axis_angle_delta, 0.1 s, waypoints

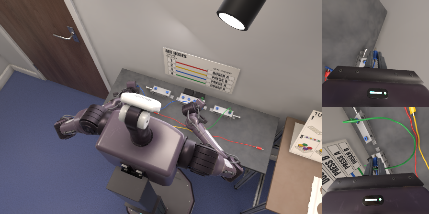R 481 -110 149, 52 -15 -84, -76 36 -53, 13. L 486 305 146, 70 17 -70, 64 28 71, 12. Base. Camera -203 -240 1642, 37 21 -90, 38 -92 -6

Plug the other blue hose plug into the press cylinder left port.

right position: 2.0 2.3 2.8; rotation: 0.90 -0.26 -0.36 12.5; gripper: 0.0
left position: 2.2 -3.6 2.8; rotation: -0.99 0.07 0.10 15.4; gripper: 0.0
base: 0.0 0.0 0.0
